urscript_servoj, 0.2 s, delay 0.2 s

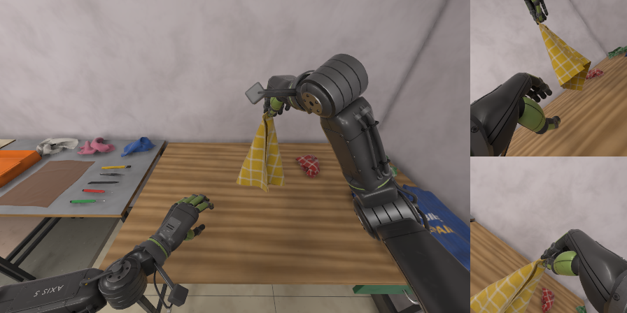R joints 71 17 -32 112 23 -101 35, 569 -91 1219, 50 8 -86, 85 13 51, 0, tips 14 46 124, 23 55 127, 4 44 123, -12 47 121, -28 49 109. L joints 38 60 -74 139 -31 -47 87, 431 86 965, 62 -36 -69, -62 32 -72, 47, tips 15 -17 124, 21 -78 125, 4 -79 125, -13 -78 122, -28 -80 109. Torso joints 423. Base. Head 0 36. Camera 126 1 1407, 80 0 -60, 0 -100 0
servoj([1.2451, 0.2976, -0.5550, 1.9627, 0.4078, -1.7566, 0.6105]) # right
rq_move(255) # right
set_thumb([0.014, 0.046, 0.124]) # right
set_index([0.023, 0.055, 0.127]) # right
set_middle([0.004, 0.044, 0.123]) # right
set_ring([-0.012, 0.047, 0.121]) # right
set_little([-0.028, 0.049, 0.109]) # right
servoj([0.6634, 1.0401, -1.2939, 2.4246, -0.5441, -0.8213, 1.5105]) # left
rq_move(131) # left
set_thumb([0.015, -0.017, 0.124]) # left
set_index([0.021, -0.078, 0.125]) # left
set_middle([0.004, -0.079, 0.125]) # left
set_ring([-0.013, -0.078, 0.122]) # left
set_little([-0.028, -0.080, 0.109]) # left
set_torso([0.423])
set_base([0.000, 0.000, 0.0000])
set_head([0.0005, 0.6298])

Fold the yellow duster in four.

servoj([1.2724, 0.2437, -0.6185, 1.9354, 0.3082, -1.8005, 0.6731]) # right
set_thumb([0.021, 0.086, 0.100]) # right
set_index([0.019, 0.027, 0.114]) # right
set_middle([0.005, 0.038, 0.119]) # right
set_little([-0.028, 0.050, 0.109]) # right
servoj([0.5222, 0.9771, -1.2279, 2.3925, -0.7344, -0.8895, 1.7600]) # left
rq_move(139) # left
set_index([0.021, -0.076, 0.125]) # left
set_middle([0.004, -0.076, 0.125]) # left
set_ring([-0.013, -0.077, 0.122]) # left
set_little([-0.028, -0.079, 0.109]) # left
set_head([-0.0013, 0.6308])
